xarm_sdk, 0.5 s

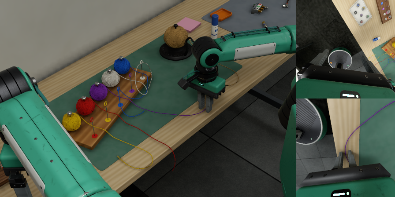R 280 -528 812, -1 1 -100, 77 -64 -1, 17. L 649 -17 1110, 0 0 -100, 0 -100 0, 110. Camera 395 514 1763, 4 -75 -66, -100 -1 -5
right.set_servo_cartesian([280.0, -527.7, 812.2, -179.3, 0.2, 50.3])
right.set_gripper_position(130)
left.set_servo_cartesian([649.3, -17.0, 1110.1, -179.9, 0.1, 0.0])
left.set_gripper_position(850)

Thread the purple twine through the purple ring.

right.set_servo_cartesian([280.2, -527.5, 812.1, -179.2, 0.3, 50.3])
right.set_gripper_position(63)
left.set_servo_cartesian([649.2, -16.8, 1110.4, -179.9, 0.2, 0.0])
